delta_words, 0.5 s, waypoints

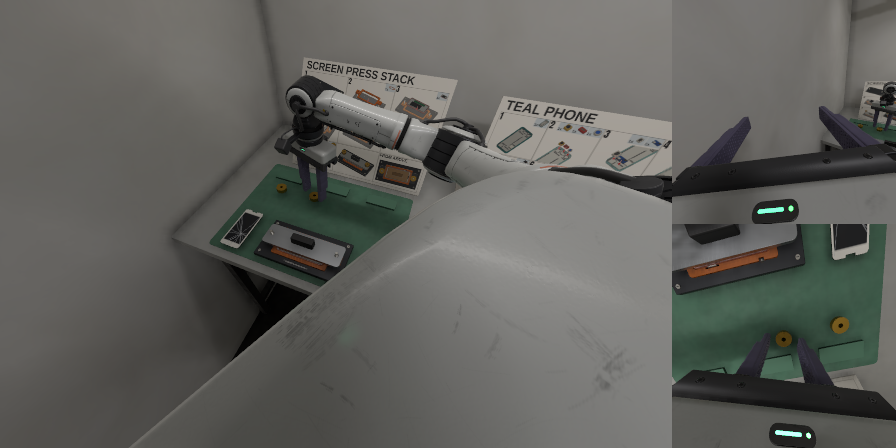R -61 474 484, 0 100 1, -74 -1 67, 50. L -480 79 -120, -31 11 94, 95 0 31, 128. Base. Head -42 52. Camera 506, 0 79 61, 100 0 0

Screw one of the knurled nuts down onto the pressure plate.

R down 16 near 2 tipaway 0 close 48 L right 0 B500500500 E500500
